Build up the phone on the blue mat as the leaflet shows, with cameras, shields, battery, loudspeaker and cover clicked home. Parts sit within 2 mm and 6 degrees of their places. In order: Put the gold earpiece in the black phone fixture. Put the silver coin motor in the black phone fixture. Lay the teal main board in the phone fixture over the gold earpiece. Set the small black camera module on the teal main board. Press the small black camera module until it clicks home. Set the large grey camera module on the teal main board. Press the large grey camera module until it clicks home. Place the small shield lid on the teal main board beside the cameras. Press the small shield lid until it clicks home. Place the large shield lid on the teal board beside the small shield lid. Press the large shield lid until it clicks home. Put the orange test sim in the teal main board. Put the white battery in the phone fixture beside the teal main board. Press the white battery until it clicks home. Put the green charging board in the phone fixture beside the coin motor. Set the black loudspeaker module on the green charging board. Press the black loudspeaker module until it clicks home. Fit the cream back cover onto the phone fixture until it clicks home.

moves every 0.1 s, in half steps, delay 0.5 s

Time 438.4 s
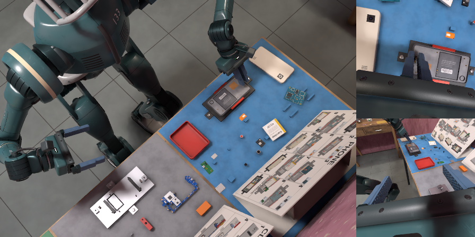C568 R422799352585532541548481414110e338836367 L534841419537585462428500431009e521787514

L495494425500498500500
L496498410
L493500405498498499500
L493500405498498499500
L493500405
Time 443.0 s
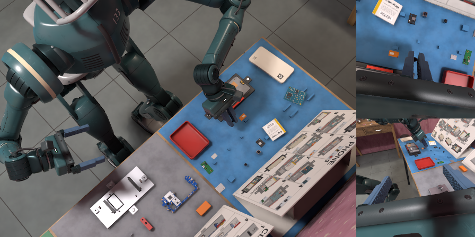C568 R422799352585532541548481414110e338836367 L521838383539584462430500429009e526802472

L489516515
L496512505
hold
hold
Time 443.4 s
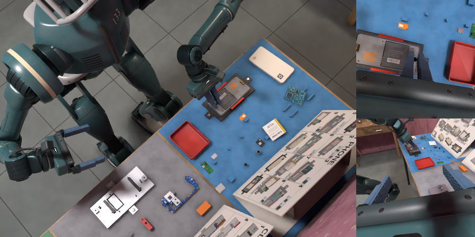C568 R422799352585532541548482414110e338836367 L510838398539583460428500430009e526802483

hold
L500502500
L502506501
L502508501
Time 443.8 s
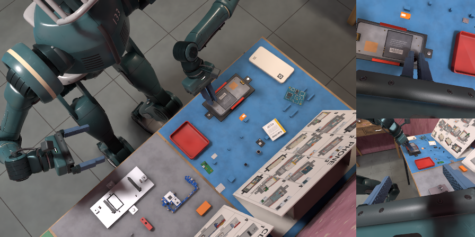C568 R422799352585532541548481414110e338836367 L507841401538584461428500431009e526803486

hold
L501504498
hold
L498504499
hold
L500504500
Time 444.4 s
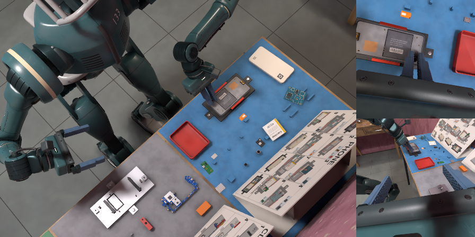C568 R422799352585532541548481414110e338836367 L507842401538584461428500431009e525803487

hold
L500504500
L499504502
L500500500
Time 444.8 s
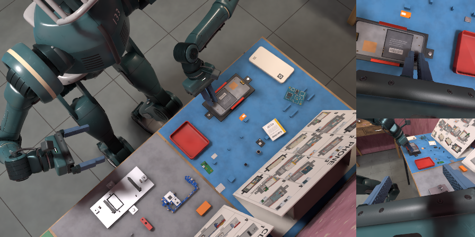C568 R422799352585532541548481414110e338836367 L507842401538584461428500431009e525803487

hold
hold
hold
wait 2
L500500500500500500504
